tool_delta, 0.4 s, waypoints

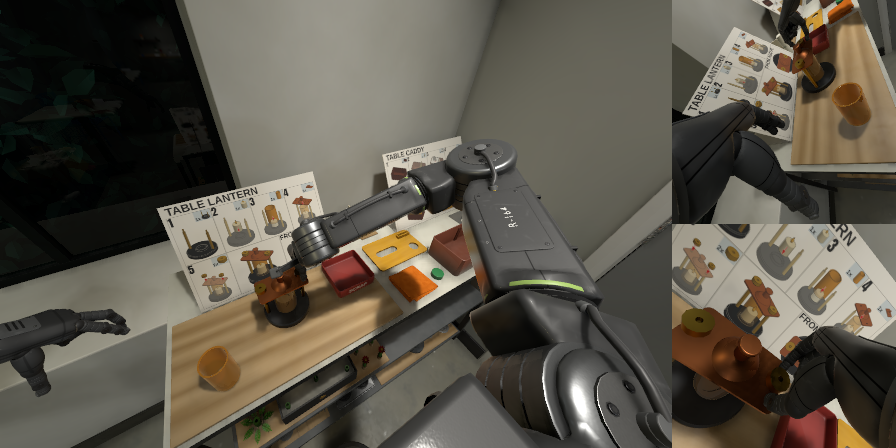R -91 456 359, 0 100 -2, -46 2 89, 18, tips 12 18 104, 13 61 105, 6 37 61, -9 34 53, -19 34 48. L -392 384 138, 0 100 0, -49 0 -87, 81, tips 13 11 103, 20 -89 104, 5 -90 105, -9 -34 55, -18 -33 50. Base. Camera 591, 0 64 77, 100 0 0

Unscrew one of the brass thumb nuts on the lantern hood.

R502502501498501595501t500500500i500500500m500500500r500500502l501499502 L499501501500500500500t500500500m500500500r500500500l500500500 B500500500
